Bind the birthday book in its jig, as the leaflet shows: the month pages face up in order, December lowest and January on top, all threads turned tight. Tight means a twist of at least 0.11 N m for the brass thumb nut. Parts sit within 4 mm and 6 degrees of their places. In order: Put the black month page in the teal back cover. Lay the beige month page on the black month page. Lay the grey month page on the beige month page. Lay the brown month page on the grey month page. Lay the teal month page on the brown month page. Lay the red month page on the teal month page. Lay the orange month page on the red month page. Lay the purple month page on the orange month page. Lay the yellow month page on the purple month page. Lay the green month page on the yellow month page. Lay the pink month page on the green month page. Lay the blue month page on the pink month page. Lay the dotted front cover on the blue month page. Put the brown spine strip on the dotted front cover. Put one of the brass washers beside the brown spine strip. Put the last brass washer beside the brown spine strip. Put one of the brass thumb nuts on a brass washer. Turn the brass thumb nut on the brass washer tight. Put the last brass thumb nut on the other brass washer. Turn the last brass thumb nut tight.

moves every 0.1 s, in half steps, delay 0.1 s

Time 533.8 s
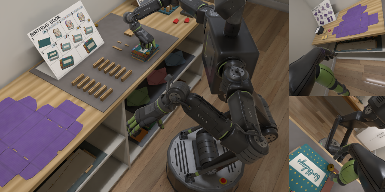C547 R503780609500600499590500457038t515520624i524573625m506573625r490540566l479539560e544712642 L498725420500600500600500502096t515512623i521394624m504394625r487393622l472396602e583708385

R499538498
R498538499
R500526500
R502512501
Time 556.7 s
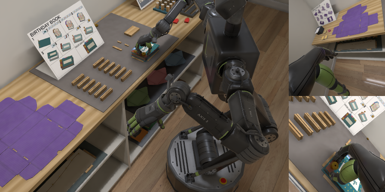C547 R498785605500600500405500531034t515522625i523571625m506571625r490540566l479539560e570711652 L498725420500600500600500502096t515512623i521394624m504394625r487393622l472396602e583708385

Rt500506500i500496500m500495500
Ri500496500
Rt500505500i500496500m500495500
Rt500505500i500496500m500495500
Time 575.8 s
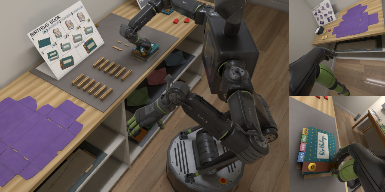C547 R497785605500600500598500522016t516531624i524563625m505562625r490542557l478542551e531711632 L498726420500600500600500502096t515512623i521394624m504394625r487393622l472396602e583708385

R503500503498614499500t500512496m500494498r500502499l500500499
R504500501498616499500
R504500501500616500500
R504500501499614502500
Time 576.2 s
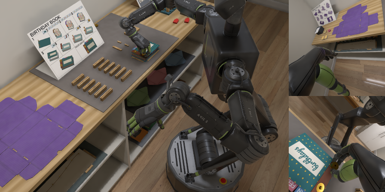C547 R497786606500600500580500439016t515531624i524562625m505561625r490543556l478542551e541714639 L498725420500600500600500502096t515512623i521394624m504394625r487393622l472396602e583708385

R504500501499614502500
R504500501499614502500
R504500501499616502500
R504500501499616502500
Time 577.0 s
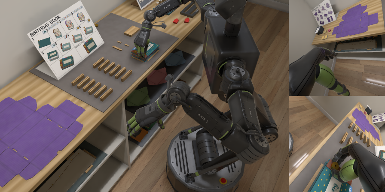C547 R497786606500600500439500421016t514531624i524562625m505562625r490543556l478542551e575712652 L498725420500600500600500502096t515512623i521394624m504394625r487393622l472396602e583708385

R502500501500540500500
hold
Rt502509498i499496499m501496498
hold
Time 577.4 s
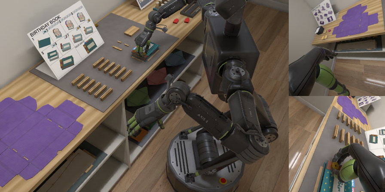C547 R497786606500600499426500433016t515531624i524562625m506562625r490543556l478542551e578712653 L498725420500600500600500502096t515512623i521394624m504394625r487393622l472396602e583708385

Rt501506498
Rt500502500i500498500m500498500
Rt500499500i500501500m499500500
Rt500497500i500503500m499503500
Rt500495500i500505500m499505500
Rt500492500i499508500m500509500r500498504l500499503
Rt500495500m501508500r500499503
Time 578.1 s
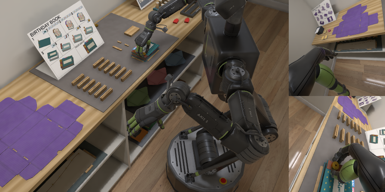C547 R498786606500600500426500433027t514526624i524568625m505568626r490543556l478541551e578712653 L498725420500600500600500502096t515512623i521394624m504394625r487393622l472396602e583708385

Ri499503500m501504500r500498507l501498506
Rm501500500r500499504l501499503
Rt501500500l500500502
R500498500502496501500r500500502l500500502
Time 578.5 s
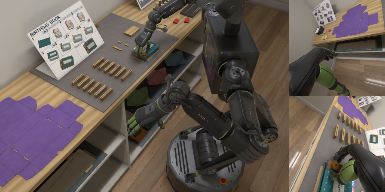C547 R497786606500600500426500433033t514523624i523571625m506571626r490541562l478540556e578712653 L498725420500600500600500502096t515512623i521394624m504394625r487393622l472396602e583708385

R502498501502470501500r500500502
R500498500500444500500r500500502
R499498498498430499500r500500502l500500502
R500500500500414500500e436502490
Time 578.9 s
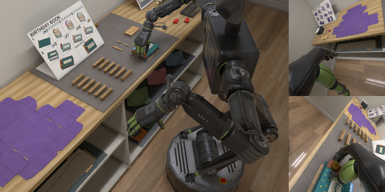C547 R497786606500600500453500412033t515523624i523571625m506571626r490541564l478539558e572713652 L498725420500600500600500502096t515512623i521394624m504394625r487393622l472396602e583708385

R500500500500396500500
R498498499500386500500r500499501l501500501
R499500498500382500500e399502462
R501500498502382499500
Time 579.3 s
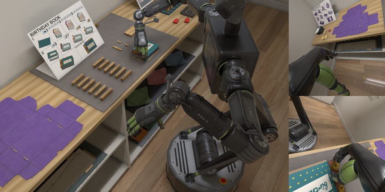C547 R497786606499600499533499406033t515523624i523571625m506571626r490540566l479539560e553714646 L498726420500600500600500502096t515512623i521394624m504394625r487393622l472396602e583708385

R500496500502382499500
R502498501502382499500
R502500501502382501500e438494457
R502500501502382501500
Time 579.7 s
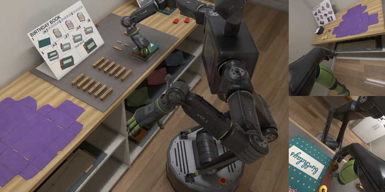C547 R497786605500600499594500465033t515523624i523571625m506571626r490540566l479539560e537714636 L498726420500600500600500502096t515512623i521394624m504394625r487393622l472396602e582709385

R500498500504382501500
R500496500504382501500
R500498500504382501500e483482487
R500498500502384501500
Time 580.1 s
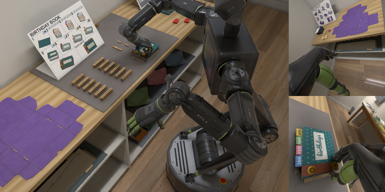C547 R497786605500600499586500551033t515523624i523571625m506571626r490540566l479539560e531711631 L498725420500600500600500502096t515512623i521394624m504394625r487393622l472396602e582709385

R501498502502384501500
R503500503502384501500
R502498501502384501500e531480528
R502498501500384500500
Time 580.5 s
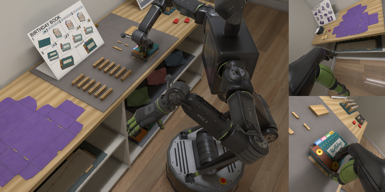C547 R497786605500600500516500599033t515523624i523571625m506571626r490540566l479539560e535708635 L498726420500600500600500502096t515512623i521394624m504394625r487393622l472396602e583708385

R502498501500384500500
R502500501500384500500
R502498501499384502500e610520559
R503498503499386502500
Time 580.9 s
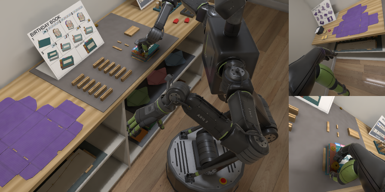C547 R497786605501600499434501575033t515523624i523571625m506571626r490540566l479539560e552708646 L498726420500600500600500502096t515512623i521394624m504394625r487393622l472396602e583708385

R505498506502390501500
R503498505501418502500
R499496504499460504500
hold
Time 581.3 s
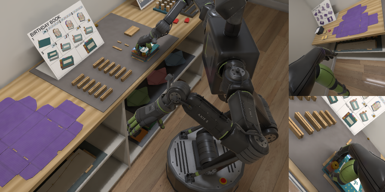C547 R498786605500600500403500525033t515523624i523571625m506571626r490540566l479539560e571711652 L499725420500600500600500502096t515512623i521394624m504394625r487393622l472396602e582708385

hold
hold
Rt500504500i500495500m500494500
R502500501
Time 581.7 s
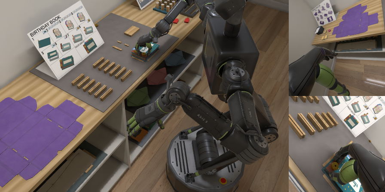C547 R497785605499600500403500525031t515524624i523570626m506570626r490540566l479539560e572711652 L498725420500600500600500502096t515512623i521394624m504394625r487393622l472396602e582708385

Rt500504500i500495500m500494500
Rt500504501i500495500m500494500
Rt500503500i500495500m500494500
Rt500504500i500494500m500494500
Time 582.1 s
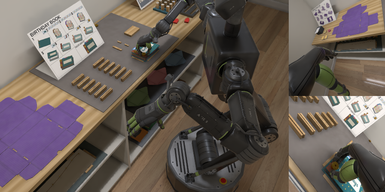C547 R497786605499600500403499525020t515528625i523564626m506563626r490540566l479539560e572711652 L498725420500600500600500502096t515512623i521394624m504394625r487393622l472396602e582708385

Rt500501500i500499500m500498499
Rt500509497i500496498m500495497r500500499l500500499
Rt501518495i499492497m499492496r500500497l500500497
Rt502523492i498489496m499489495
R502498501500510500500t502521493r500500497
R500498500500530500500i498489496m500489495r500500497l501501498
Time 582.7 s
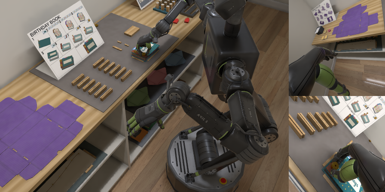C547 R498786605499600500404500526016t515531624i524563625m506562625r490540563l479539557e571711652 L498725420500600500600500502096t515512623i521394624m504394625r487393622l472396602e582708385

R501498498500542500500t503520493l501501498
R501498498500546500500r500500497l501501498
R501498498500536500500r500500497l500500498
hold
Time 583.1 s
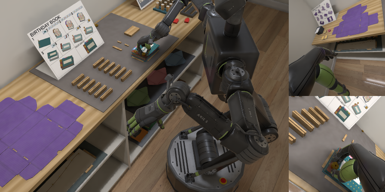C547 R497786605500600500416500554016t514531624i524562625m507562625r490540560l479541555e562710649 L498725420500600500600500502096t515512623i521394624m504394625r487393622l472396602e582708385

R501498498500504500500r500501497l500500498
hold
hold
R501498498500528500500t504520493r500501499l500501498
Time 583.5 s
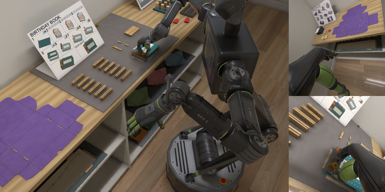C547 R497786605500600500418500557016t514531624i524562625m507562625r490541557l479541552e561710649 L498725420500600500600500502096t515512623i521394624m504394625r487393622l472396602e582708385

R501498498498556499500
R501498498498568499500
R501498498500568500500r499501499
R501498498500568500500
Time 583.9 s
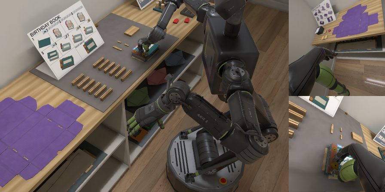C547 R497786605500600500452500587016t514531624i524562625m507562625r490542557l478541551e548710644 L498725420500600500600500502096t515512623i521394624m504394625r487393622l472396602e582708385

R501498498500564500500e446500470
R501498498500542500500
Rt507520494m499487495r500501500
hold
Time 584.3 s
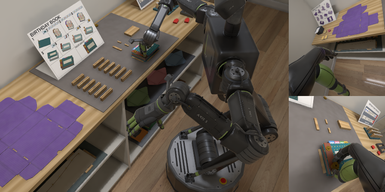C547 R497786605499600500480500598016t513531624i524562625m507563626r490542556l478542551e541711639 L498726420500600500600500502096t515512623i521394624m504394625r487393622l472396602e583708385

hold
R502498499500524500500
R502498499498544499500
R504498499499532498500t506520493i498490497m498485494
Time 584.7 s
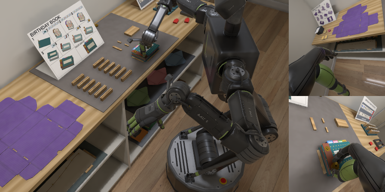C547 R497786605499600500496500600015t515532624i524561625m507564626r490543556l478542551e539711638 L498726420500600500600500502096t515512623i521394624m504394625r487393622l472396602e583708385

hold
hold
R506498500500524500500
R504500499500544500500
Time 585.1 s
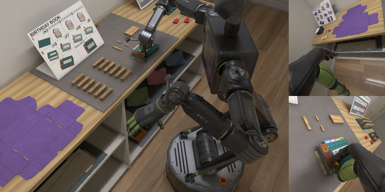C547 R497786605499600500507500600015t516532624i524560625m506564626r490543556l478542551e537712637 L498725420500600500600500502096t515512623i521394624m504394625r487393622l472396602e583708385

R504500499500534500500
hold
hold
hold
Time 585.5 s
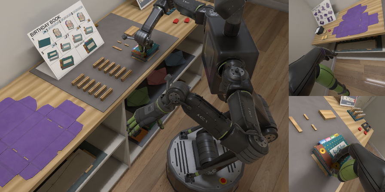C547 R497786605499600500522500598015t516532624i524560625m506564626r490543556l478542551e536712635 L498726420500600500600500502096t515512623i521394624m504394625r487393622l472396602e583708385

R507500498499524498500e484486489
R505500497499544498500
R505500497498534499500t504519493i498492497m500484492
hold
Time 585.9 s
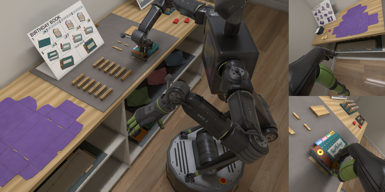C547 R497786605500600500541500591014t515533624i524560625m505564626r490543556l478542551e533711633 L498726420500600500600500502096t515512623i521394624m504394625r487393622l472396602e583708385

hold
hold
R504498499500524500500e490494493
R504498499500544500500e484484485 Le500500500
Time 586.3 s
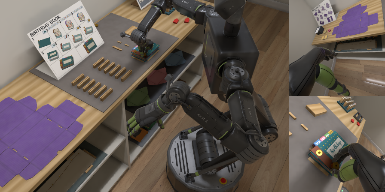C547 R497786605499600500547500588015t514532624i524561625m507563626r490543556l478542551e533711633 L498725420500600500600500502096t515512623i521394624m504394625r487393622l472396602e583708385

R502500499501534498500
R505498497
Rt510519493m499484493
hold
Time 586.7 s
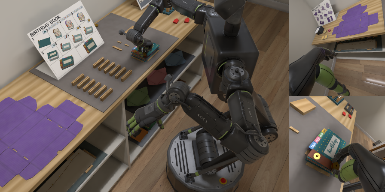C547 R497786606500600501559499580015t512532624i524560625m507564626r490543556l478542551e531709631 L498726420500600500600500502096t515512623i521394624m504394625r487393622l472396602e583708385

Rt508515495i498494498m499488495
Rt503505499i499498500m500496499
Rt500499500i500501500m500501500
Rt500497500i500503500m500503500
R505500497t500495500i500505499m500504499
Rt502489500i500511500m500509499r500499502l500499504
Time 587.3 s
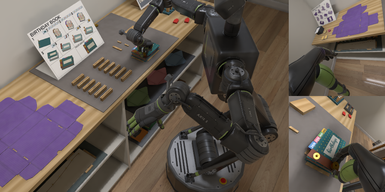C547 R497786605500600501560499580022t512529624i525565625m507567626r490543556l478542551e531709631 L498725420500600500600500502096t515512623i521394624m504394625r487393622l472396602e583708385

Rt502491501i500511500m500507500r500498506l500499503
Rt503494501i499508501r500499504l501498506
Ri499502500m499501500l500499503
Rr500498503l500500503
